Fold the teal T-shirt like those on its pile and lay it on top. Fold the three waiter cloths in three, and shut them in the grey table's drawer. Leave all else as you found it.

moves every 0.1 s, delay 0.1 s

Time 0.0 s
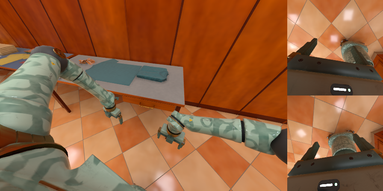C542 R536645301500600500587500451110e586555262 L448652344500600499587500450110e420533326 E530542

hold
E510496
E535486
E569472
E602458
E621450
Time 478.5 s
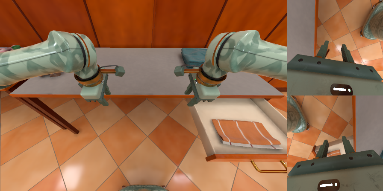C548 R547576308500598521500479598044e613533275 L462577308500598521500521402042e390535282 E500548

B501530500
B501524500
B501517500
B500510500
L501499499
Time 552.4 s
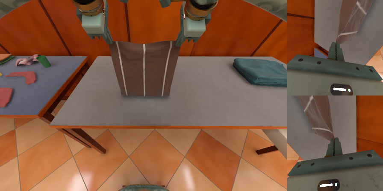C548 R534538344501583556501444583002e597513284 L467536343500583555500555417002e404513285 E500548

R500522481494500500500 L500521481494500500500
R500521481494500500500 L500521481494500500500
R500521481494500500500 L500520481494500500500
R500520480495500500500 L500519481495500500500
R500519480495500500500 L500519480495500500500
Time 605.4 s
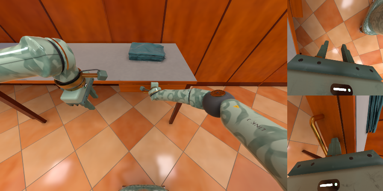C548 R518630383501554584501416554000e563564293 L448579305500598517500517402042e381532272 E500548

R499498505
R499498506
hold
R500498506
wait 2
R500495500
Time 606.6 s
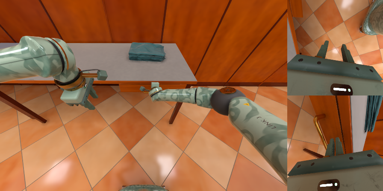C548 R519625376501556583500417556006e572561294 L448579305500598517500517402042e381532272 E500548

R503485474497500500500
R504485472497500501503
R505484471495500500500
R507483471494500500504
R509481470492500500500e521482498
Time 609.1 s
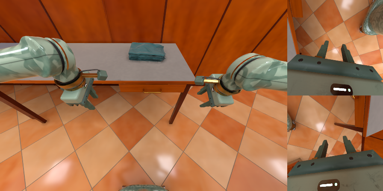C548 R568584314499594535500465594050e629529256 L448579305500598517500517402042e381532272 E500548

hold
hold
hold
R500499499
hold
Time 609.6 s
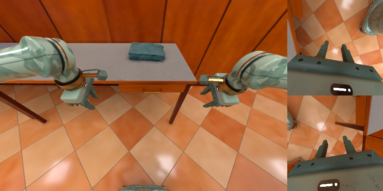C548 R569584313500594534501466594050e630529255 L448579305500598517500517402042e381532272 E500548

hold
hold
hold
hold
hold
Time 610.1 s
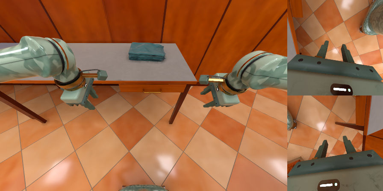C548 R569584313500594534501466594050e630529255 L448579305500598517500517402042e381532272 E500548

done
